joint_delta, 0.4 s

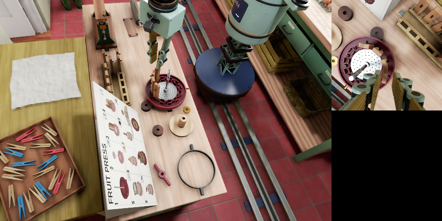R joints -30 44 102 0 33 -5, 712 386 187, 1 0 -100, 57 -82 0, 25. Torso joints 144. Camera 889 944 816, -21 -45 -87, -96 25 11

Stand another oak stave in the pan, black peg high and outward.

R516549372501585296501
